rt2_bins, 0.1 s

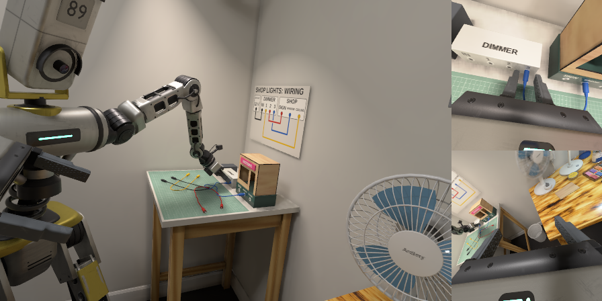R 370 -134 1090, 55 72 -43, 64 -69 -32, 110. L 228 707 865, 49 55 -68, 75 -67 0, 31. Base. Camera 704 -347 1256, -41 89 -21, 89 44 9

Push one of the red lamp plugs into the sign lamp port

0 128 128 128 128 128 128 0 127 125 134 130 128 116 183 128 128 128
